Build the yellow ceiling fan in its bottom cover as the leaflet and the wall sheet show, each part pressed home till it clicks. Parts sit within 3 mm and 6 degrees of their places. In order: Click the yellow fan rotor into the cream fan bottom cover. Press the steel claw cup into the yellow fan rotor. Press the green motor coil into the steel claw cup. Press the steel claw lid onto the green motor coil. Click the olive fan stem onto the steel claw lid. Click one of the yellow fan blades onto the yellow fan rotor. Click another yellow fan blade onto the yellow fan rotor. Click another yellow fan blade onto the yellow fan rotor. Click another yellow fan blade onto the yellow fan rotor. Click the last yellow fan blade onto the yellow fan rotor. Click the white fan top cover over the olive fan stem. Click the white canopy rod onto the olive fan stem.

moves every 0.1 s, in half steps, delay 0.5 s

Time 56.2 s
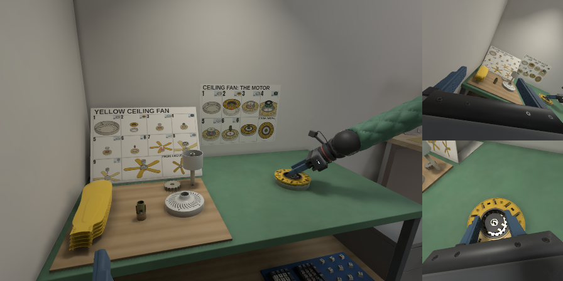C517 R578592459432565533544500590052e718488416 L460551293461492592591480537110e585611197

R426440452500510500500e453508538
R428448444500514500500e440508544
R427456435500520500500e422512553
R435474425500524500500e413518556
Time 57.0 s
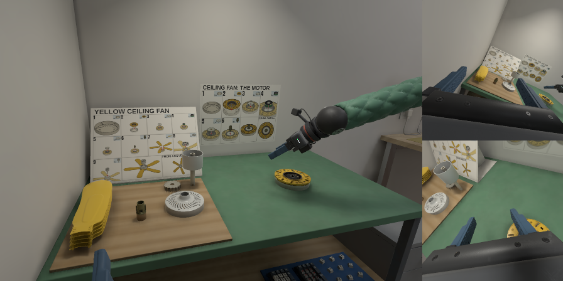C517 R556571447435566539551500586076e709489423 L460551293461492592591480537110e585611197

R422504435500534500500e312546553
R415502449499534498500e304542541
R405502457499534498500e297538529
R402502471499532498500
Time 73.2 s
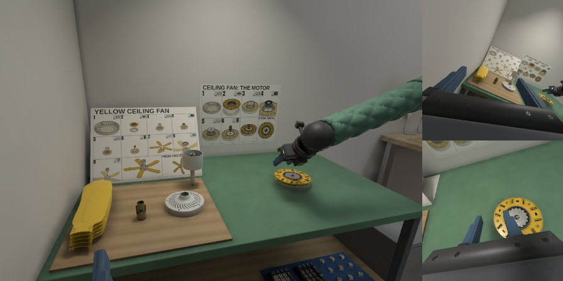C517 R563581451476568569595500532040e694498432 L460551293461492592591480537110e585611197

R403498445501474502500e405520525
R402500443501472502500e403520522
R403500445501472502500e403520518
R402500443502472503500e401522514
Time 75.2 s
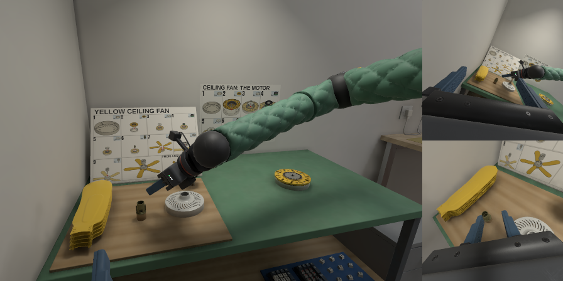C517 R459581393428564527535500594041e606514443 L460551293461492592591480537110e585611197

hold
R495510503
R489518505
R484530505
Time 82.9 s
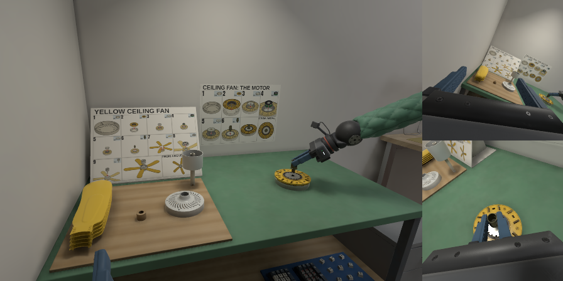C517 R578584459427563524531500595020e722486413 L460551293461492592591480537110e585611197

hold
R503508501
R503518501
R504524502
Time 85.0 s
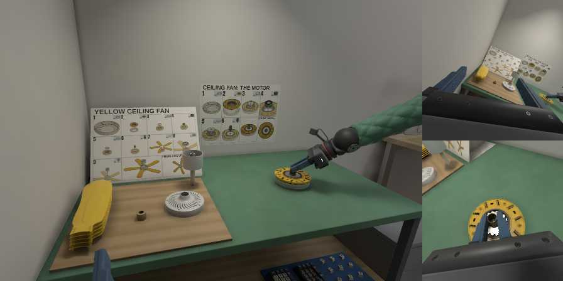C517 R578590459427563524531500595020e720488415 L460551293461492592591480537110e585611197

R503510501
R504510502500500500521
hold
R503502501
hold
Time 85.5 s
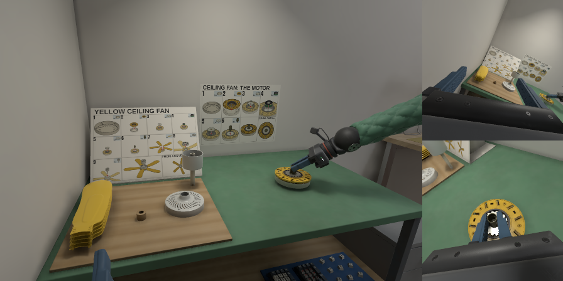C517 R578590459426563524531500595020e720487415 L460551293461492592591480537110e585611197

hold
hold
hold
R503466501
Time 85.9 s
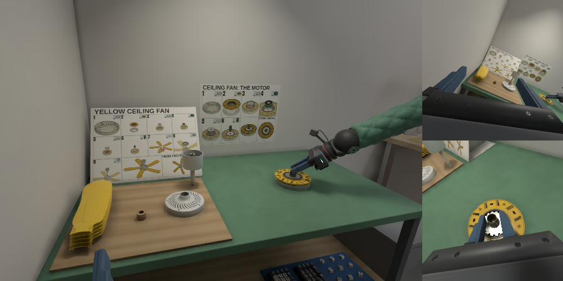C517 R578592459426563524531500595040e719488415 L460551293461492592591480537110e585611197

R500432500500502500540e526490474
R489418493499512498540e521494477
R474424488498524497540e506500491
R462444484497532495520e483502515
R458468481496536493500
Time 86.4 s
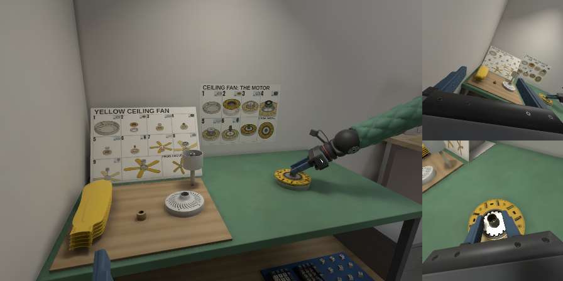C517 R578591459427563524531500595041e719488415 L460551293461492592591480537110e585611197

R454484479496538493500
R454490479496540493500
R455496476494540494500
R456502475494540494500e407502567
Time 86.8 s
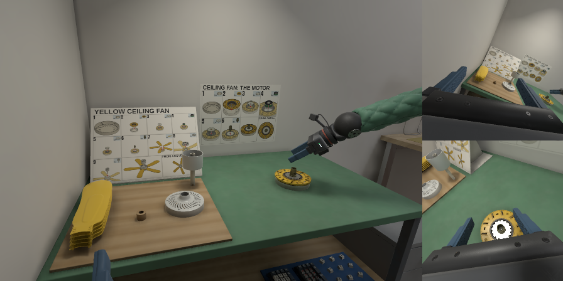C517 R574575457431565532542500591088e723487412 L460551292461492592591480537110e584611197

R456502475494540494500
R455502476494538494500
R454504472492540495500
R455504473492540495500
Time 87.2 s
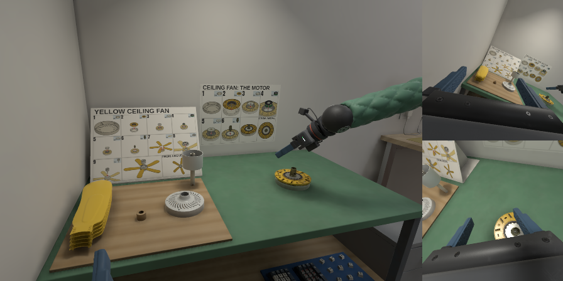C517 R564571452445569547565500576088e714488420 L460551293461492592591480537110e585611197

R455502473492540495500
R454504472492540495500
R456504471491540496500
R456504471492540498500
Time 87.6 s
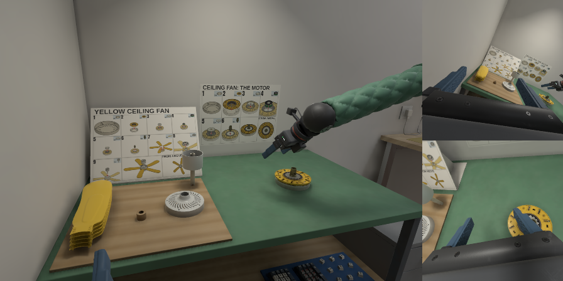C517 R555572447463574557584501554088e696488432 L460551293461492592591480537110e585611197

R456502471492540498500
R455502469490540499500e382510521
R452502468491540501500e384506518
R453502470491540501500
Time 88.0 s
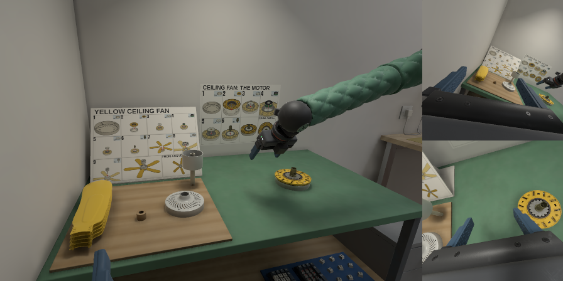C517 R545572441482578561596500528088e673490441 L460551293461492592591480537110e585611197

R455502469491538501500
R455502469491538501500
R454502467492540502500
R452502468492540502500
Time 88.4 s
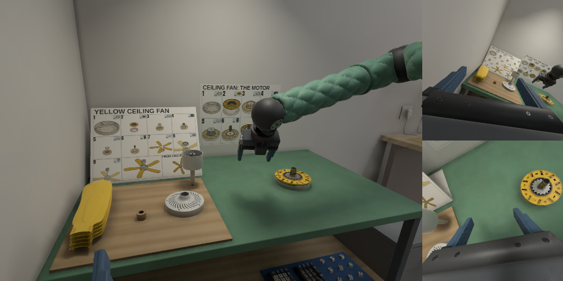C517 R535572435500582558600500499088e652493446 L460551293461492592591480537110e585611197

R455502469493538504500
R452502468491540505500e412518491
R452502468491540505500e412500491
R451502467493540504500e409484490
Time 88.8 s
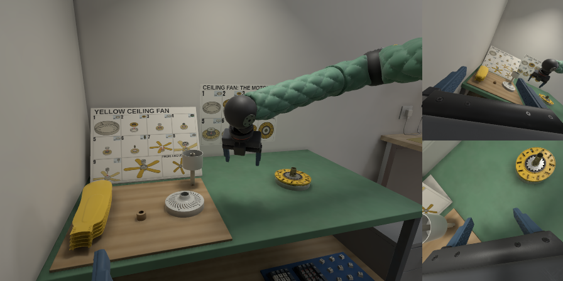C517 R525573429515585550596500471088e633495448 L460551293461492592591480537110e585611197

R451500467494538506500e414492487
R451500467494538506500e419484487
R452502468494538509500e425488485
R450500468495540508500e428502483
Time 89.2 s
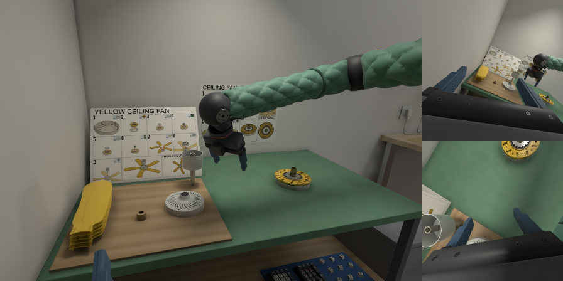C517 R514573422526588539583500445088e618500447 L460551293461492592591480537110e585611197

R450502468495540508500e435518482
R450502468495538508500
R450500468496540509500
R448504466496540509500
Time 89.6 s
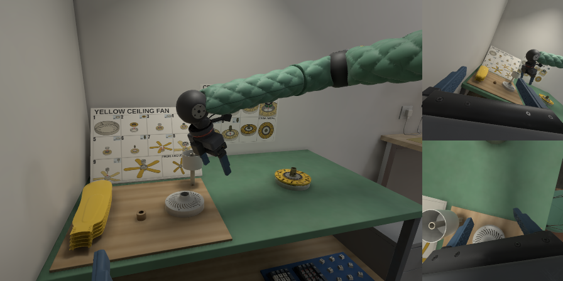C517 R504573415532591528565500424088e604497445 L460551293461492592591480537110e585611197

R448502469496538509500
R448502469498540508500
R450500468499540510500
R448500469499538510500e446512477
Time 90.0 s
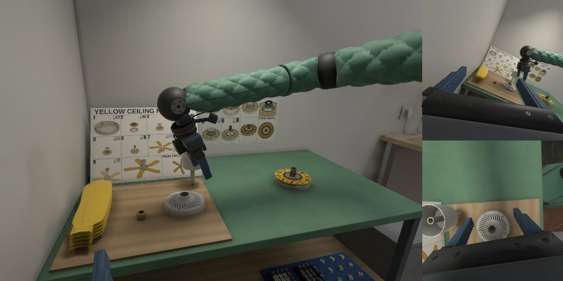C517 R492573408533593515540500408088e594499442 L460551293461492592591480537110e585611197

R448500469499538510500
R448502469501538509500
R449502470502540511500
R446500470502540511500
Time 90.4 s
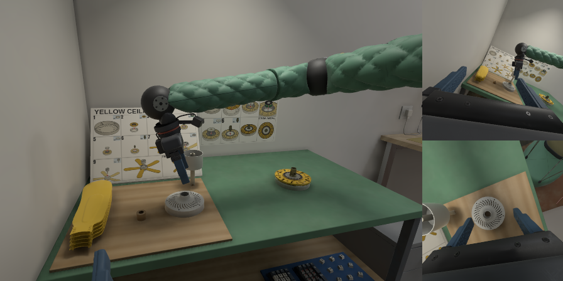C517 R481574401531595504512500401088e586504439 L460551293461492592591480537110e585611197

R446500470502540508500
R446500470502538508500
R446502470504540510500e443508469
R448502473505538509500e446504470
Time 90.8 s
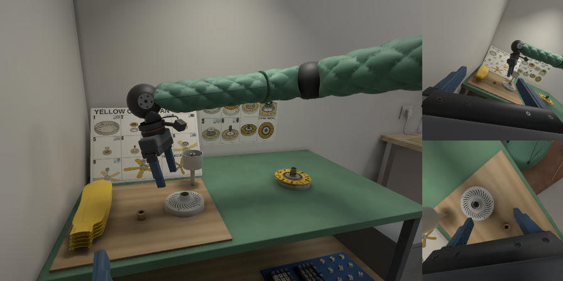C517 R469574394525597496484500401088e578506436 L460551293461492592591480537110e585611197

R448500473505538509500e442504467
R447500471505540509500e443510465
R447500471505540509500e445522461
R447500471507540507500e442528456
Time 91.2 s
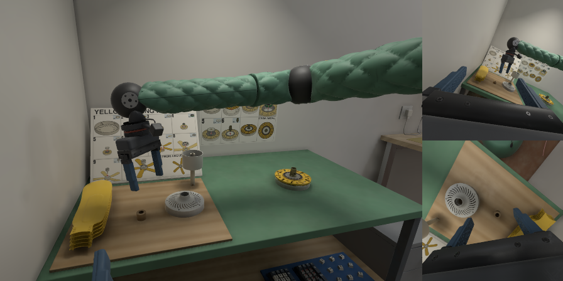C517 R457574388517598492456500410088e571510431 L460551293461492592591480537110e586611197

R447504471506538506500e439518455
R445502473506538506500
R448508473508538505500
R450512472509540506500
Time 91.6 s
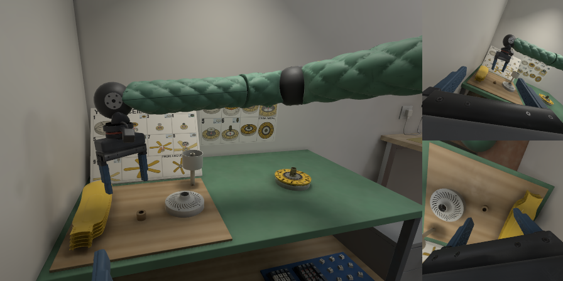C517 R445574382510599492432501426088e563510427 L460551293461492592591480537110e586611197

R455522476508536505500
R463530483507528503500
R478526488504518502500
hold
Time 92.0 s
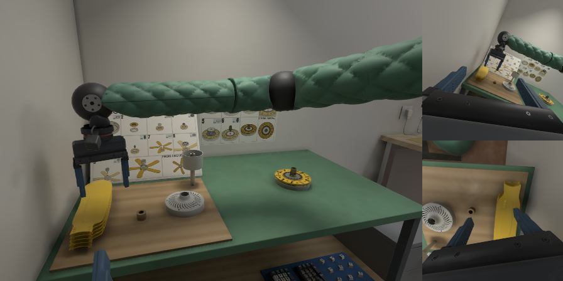C517 R434574376504600495414501448088e555514421 L460551293461492592591480537110e586611197

R502500499
hold
hold
hold
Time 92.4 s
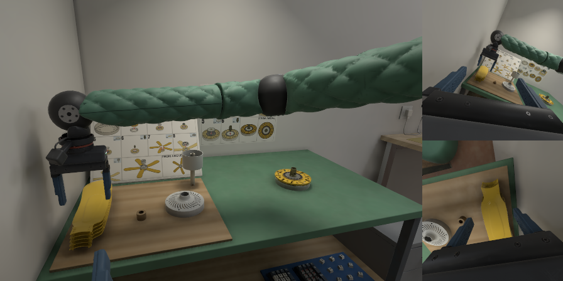C517 R424580372501600499405501470088e546516413 L460551293461492592591480537110e586611197

R503512505
R504526510
R505542511e483512480
R504550510501500502500e479514478
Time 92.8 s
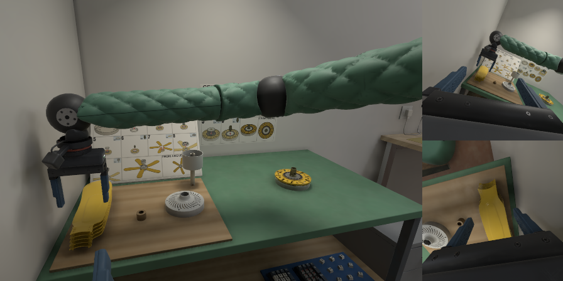C517 R424580371501600499404500471088e545517413 L460551293461492592591480537110e586611197

R503544505e481520477
R503534501
R503516501
hold
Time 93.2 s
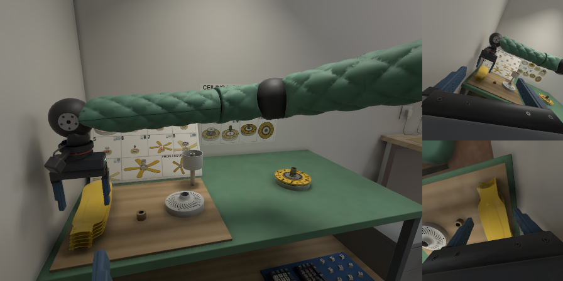C517 R424583372501600499404500471088e546519412 L460551293461492592591480537110e586611197

hold
R503498501500500500469
hold
hold
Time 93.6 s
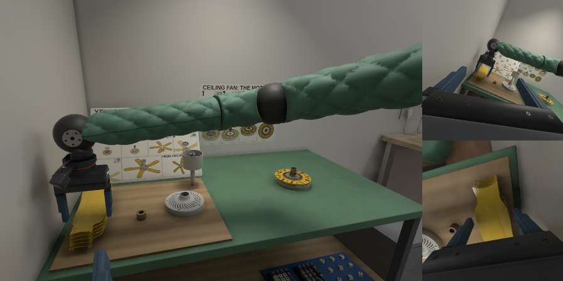C517 R424592373500600500404500471088e546522411 L460551293461492592591480537110e586611197

hold
R504498500
R504486500
R503472501
R503462501
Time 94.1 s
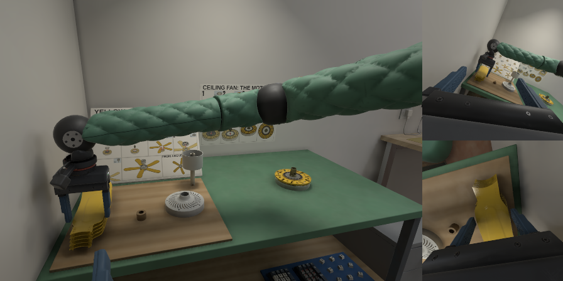C517 R424592374500600500404500471073e546522411 L460551293461492592591480537110e586611197

R502464499
R503480501
R503494501
hold
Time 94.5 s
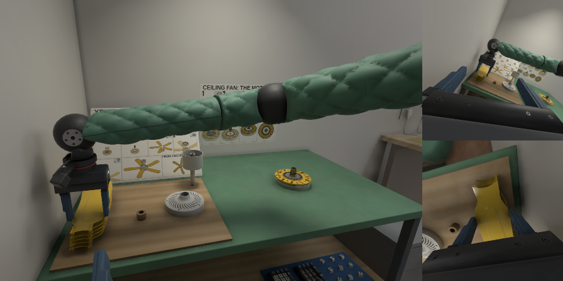C517 R424590374500600500404500471072e546522411 L460551293461492592591480537110e586611197

hold
R509490504
R519480512
R534466524
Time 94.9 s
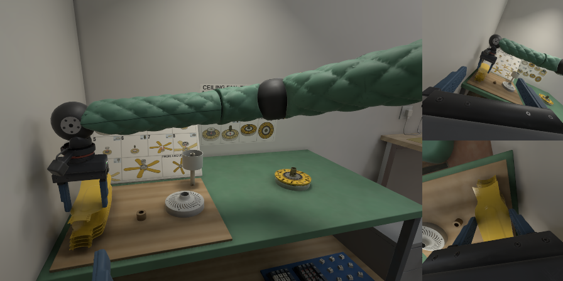C517 R424585374500600500404500471072e546519412 L460551293461492592591480537110e586611197

R546454533e519474523
R559442546500502500500
R570438553
R578442558499502498500
R580446561499504498500e555474539
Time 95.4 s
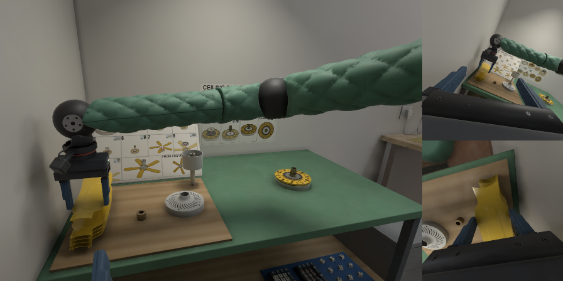C517 R425583375500600500404500471072e548518414 L460551293461492592591480537110e586611197

R581454563e559472539
R585460565500504500500
R587468564500506500500
R589472568500506500500
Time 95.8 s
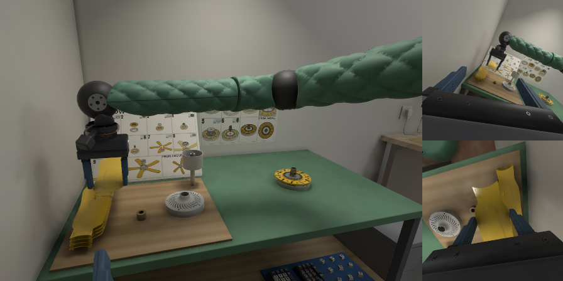C517 R437572383500600500404500472072e559513424 L460551293461492592591480537110e586611197

R590482566499506498500e571488527
R591488568499508498500e571488524
R590494569500508500500e572490521
R590498569502508499500e573492519
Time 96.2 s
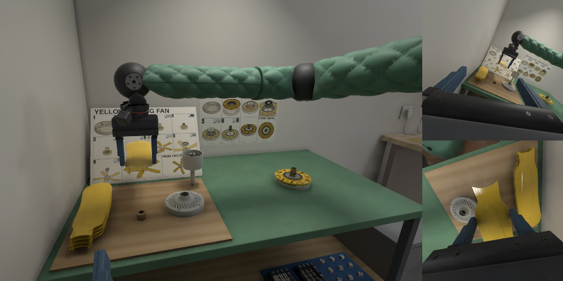C517 R453562396500600500403500474072e576508434 L460551293461492592591480537110e586611197

R591500568502508499500e575496515
R591500568500508500500e576494512
R591502568500508500500e576492509
R592502570499508498500e577492507
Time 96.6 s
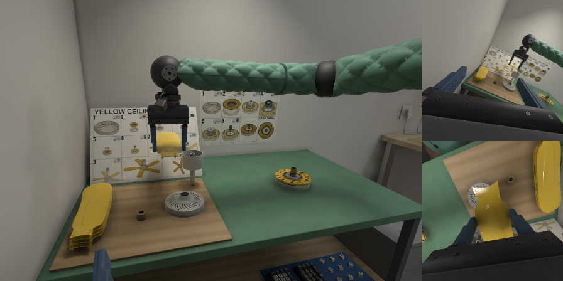C517 R472557410500600500402500479072e596505442 L460551293461492592591480537110e586611197

R591500568499508498500e575494503
R590502569500508500500e574490502
R592502570500508500500
R591504568500508500500
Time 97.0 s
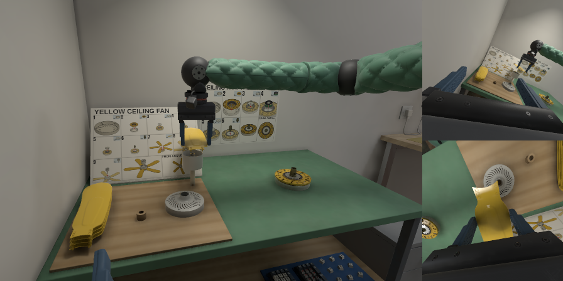C517 R490557425500600500401500485072e616504446 L460551293461492592591480537110e585611197

R590508566502508499500
R590514569502506499500
R589522568500506500500e562492490
R589530568500506500500e561492488
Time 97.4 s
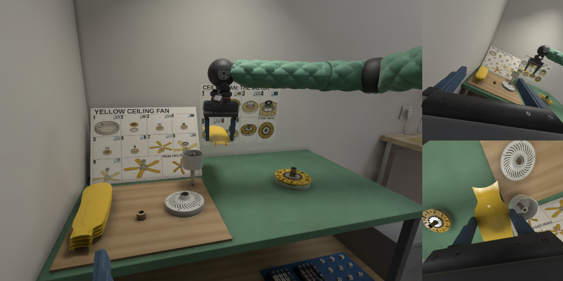C517 R509557439500600500400500491072e636502447 L460551293461492592591480537110e585611197

R588536566500506500500e555498487
R584542563500504500500e553500486
R581548563500504500500e544502487
R580556561e539502488
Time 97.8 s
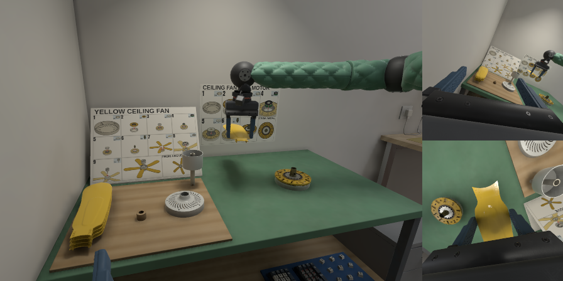C517 R527559454501600500400501496072e654501445 L460551293461492592591480537110e585611197

R577562556502502499500
R572564552503502501500
R563562548
R553558540
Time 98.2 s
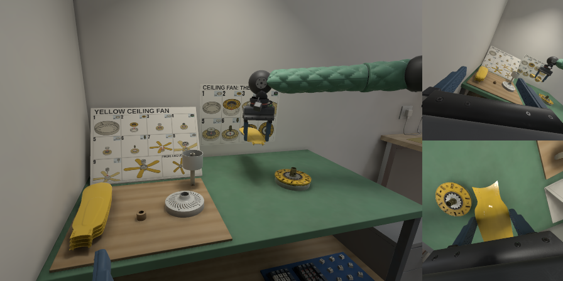C517 R545566467501600500400501500072e668499442 L460551293461492592591480537110e585611197

R537542526
R524526516
R511512507500500500500
hold
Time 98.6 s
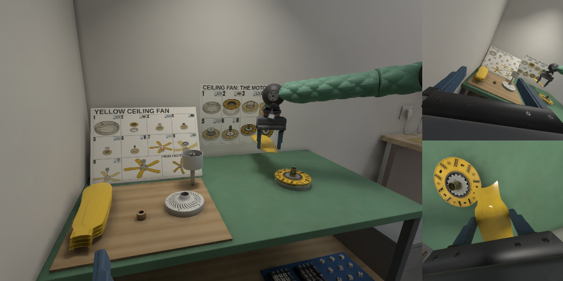C517 R560578479501600500400501502072e678500439 L460551293461492592591480537110e585611197

hold
R503500501
R506502501
R514508501
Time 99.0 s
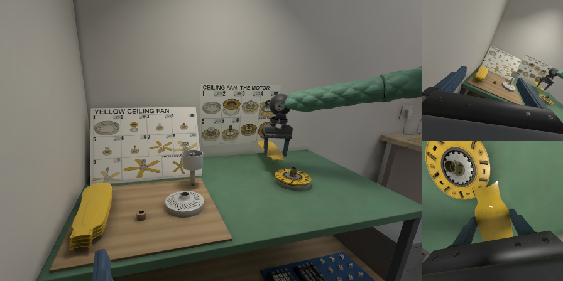C517 R568587486501600501400501502072e681502437 L460551293461492592591480537110e585611197

R525514499
R546526498
R560534498
R554534500
R534530498
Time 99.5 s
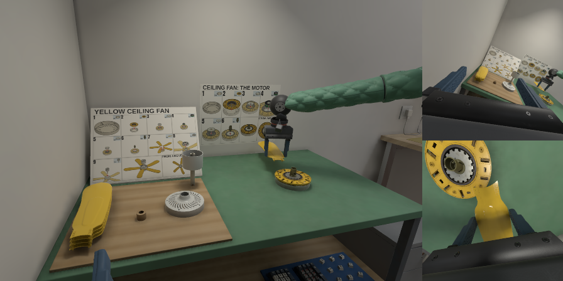C517 R569587486501600500400501502072e681502437 L460551293461492592591480537110e585611197

R516524499500502500500
R506518501
R503514501
R504514500
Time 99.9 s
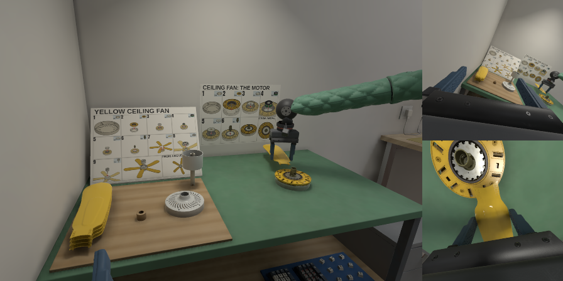C517 R577592486501600501400501502072e687501435 L460551293461492592591480537110e585611197

hold
hold
R503502501
hold
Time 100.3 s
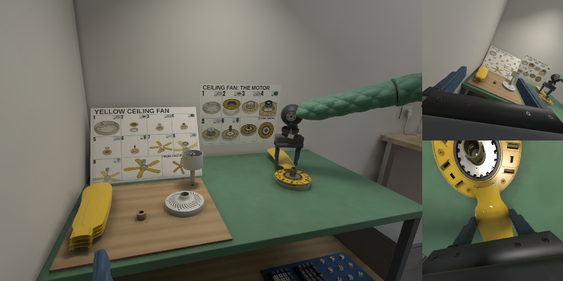C517 R581597486501600500400501503072e689502434 L460551293461492592591480537110e585611197

hold
hold
R502502499500500500514
hold
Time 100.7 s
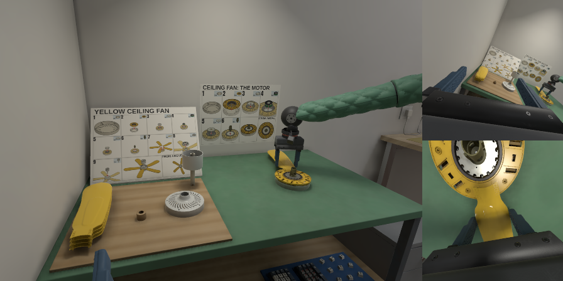C517 R581599485501600500400500503072e689502434 L460551293461492592591480537110e585611197

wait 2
R503496501
R503488501
R502482492500500500460
R500482474500500500460
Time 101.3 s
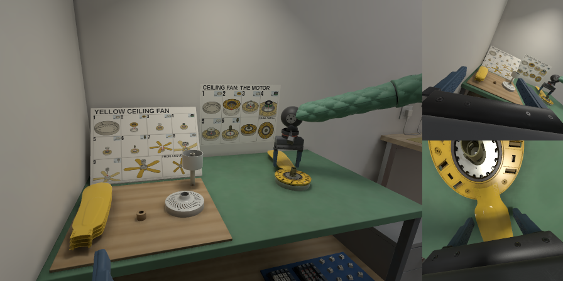C517 R581599485501600500400501503086e688502434 L460551293461492592591480537110e585611197

R499486456498500501460e508488498
R499492444498500501460e508488498
R498498447500500500460
R499508456500500500477
R500514474
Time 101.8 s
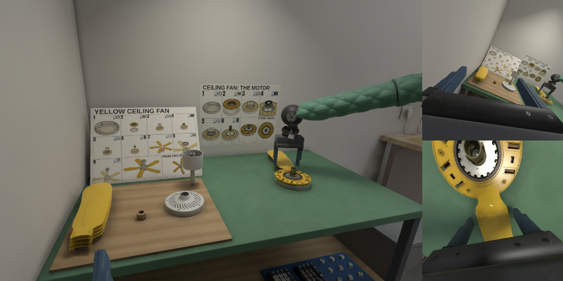C517 R581596485501600501400501503086e689502434 L460551293461492592591480537110e585611197

R502518487
R502522496
R502526499
R503530501
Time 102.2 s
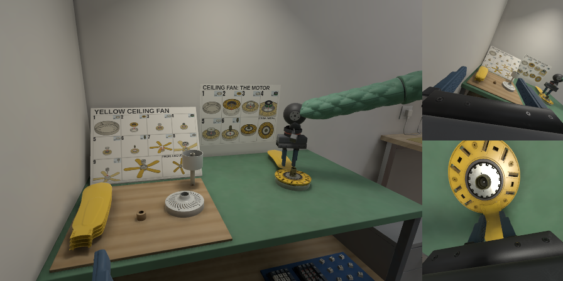C517 R580594475501600500400501503019e692499433 L460551293461492592591480537110e585611197

R503538501
R504540500
hold
R504540500
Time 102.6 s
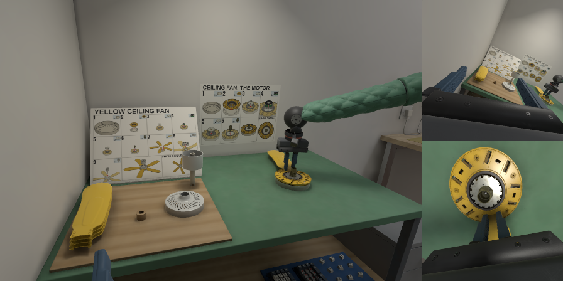C517 R580597471501600500400501503017e692500432 L460551293461492592591480537110e585611197

hold
hold
R504530500
R504514500
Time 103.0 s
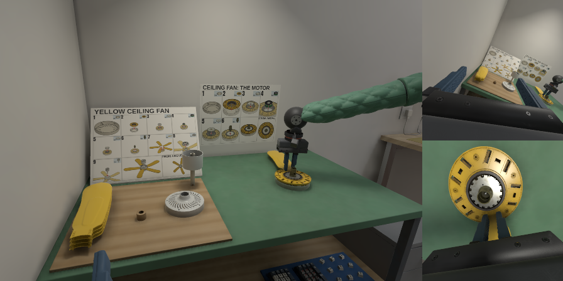C517 R580597471500600500400500503017e692501433 L460551292461492592591480537110e585611197

R504484500
R502450499
R492414491501498502500
R478400480501498502540
R456414466500498500540e478484514
R433432457500496500540
